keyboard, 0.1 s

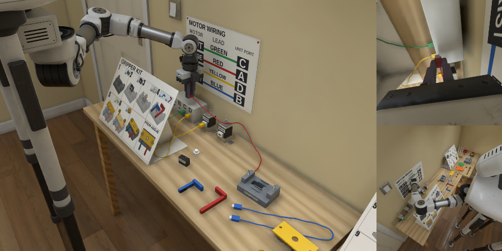R 7 635 1201, 0 100 0, 81 0 59, 15. Base. Camera 766, 0 55 83, 100 0 0

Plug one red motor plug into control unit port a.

> a9 f3 w5 e5 x15
